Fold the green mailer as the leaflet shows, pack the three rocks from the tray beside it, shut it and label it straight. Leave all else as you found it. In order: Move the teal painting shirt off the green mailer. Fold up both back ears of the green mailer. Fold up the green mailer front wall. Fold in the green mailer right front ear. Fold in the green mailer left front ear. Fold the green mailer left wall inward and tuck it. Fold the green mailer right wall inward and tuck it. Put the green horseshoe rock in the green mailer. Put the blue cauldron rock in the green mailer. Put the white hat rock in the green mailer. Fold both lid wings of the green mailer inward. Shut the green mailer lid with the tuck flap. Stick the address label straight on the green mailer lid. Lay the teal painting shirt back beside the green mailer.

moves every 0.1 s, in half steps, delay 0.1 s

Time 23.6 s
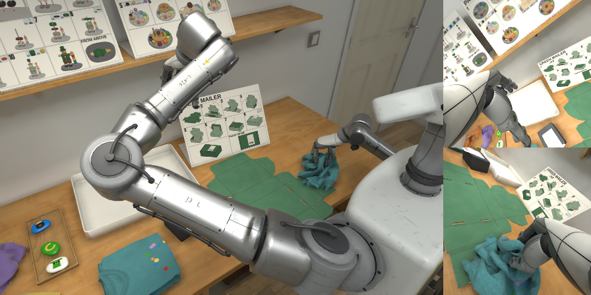C538 R601718500500600500407500537008t516535635i525559636m506559636r489560632e685696437 L472607448500600500562500422104t509510633i525388635m506387635r489387631e451592354

Rt501504499m500494499r500494500
Rt501508498m500497498r500495499
Rt502516496i498492497m500495497
Rt503523493i497490496m500493496
Rt503524493i497489496
Rt503523493
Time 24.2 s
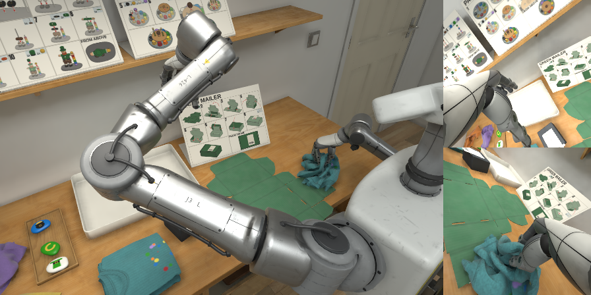C538 R601718500500600500407500537004t516535635i524553635m507557636r488552631e685696437 L472607448500600500562500422104t509510633i525388635m506387635r489387631e451592354

Rt503523493
Rt503522492
Rt503522492
Rt503522493m499491496
Rt503522493
Rt503522493r500499500
Rt500509499i501503501m500506500r500513503
Rt493467501i504535503m501541500r499548501
Rt490436488i503564493m500570487r500578485
Rt491435483i503579474m499576475r501573474
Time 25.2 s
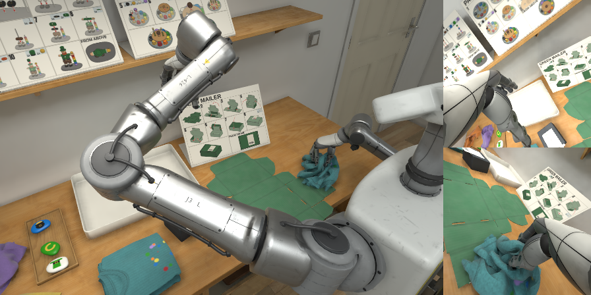C538 R601718500500600500407500537017t515533637i526563638m508569638r488570635e685696437 L472607448500600500562500422104t509510633i525388635m506387635r489387631e451592354

Rt495460483i497552475m498545477r501543476
Rt498483489i496523484m499517487
Rt499490492i497508493m499504495r500504496
Ri499504496
hold
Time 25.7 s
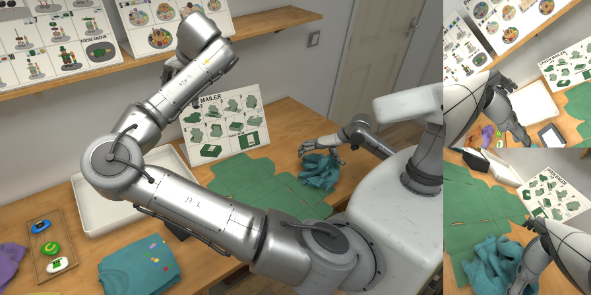C538 R601718500500600500407500537104t506463616i525641614m507642613r489643609e685696437 L472607448500600500562500422104t509510633i525388635m506387635r489387631e451592354

hold
hold
hold
R501534498
R501570498
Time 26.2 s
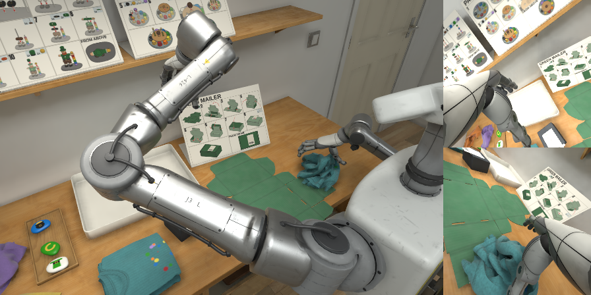C538 R601718500500600500407500537104t506461615i525643612m506643612r489643608e685696437 L472607448500600500562500422104t509510633i525388635m506387635r489387631e451592354

R501578496
R501566496
R501552496e486518484
R501538498e487516488
R499520496
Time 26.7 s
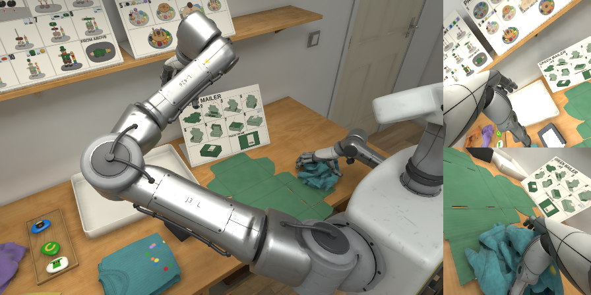C538 R601736500500600499407500537104t506461615i525643612m506643612r489643608e683700430 L472607448500600500562500422104t509510633i525388635m506387635r489387631e451592354

hold
hold
R501498498
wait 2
R500494500500498500500i500499501m500498501r500499501
R499492502t500503502i500495505m500495505r500495505
R499492502i500495505m500495505
